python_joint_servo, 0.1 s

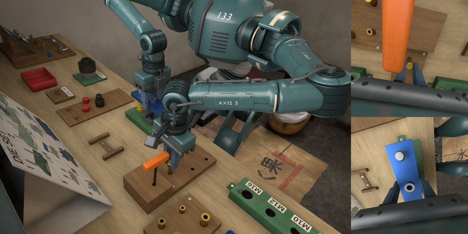R joints 110 12 -111 109 -76 68 0, 357 6 92, 0 1 -100, -100 -1 0, 50. L joints 97 48 -105 102 93 -79 -128, 464 222 64, 0 0 -100, -3 -100 0, 17. Torso joints 351. Base. Camera 796 547 573, -57 -55 -61, -74 67 7
right.servo_j([1.923, 0.216, -1.937, 1.908, -1.323, 1.192, -0.002])
right.gripper.move(0.050)
left.servo_j([1.694, 0.835, -1.839, 1.778, 1.617, -1.380, -2.242])
left.gripper.move(0.017)
torso.move(0.351)
base.move(0.000, 0.000, 0.000)

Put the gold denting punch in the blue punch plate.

right.servo_j([1.917, 0.214, -1.937, 1.900, -1.316, 1.197, -0.010])
right.gripper.move(0.062)
left.gripper.move(0.000)
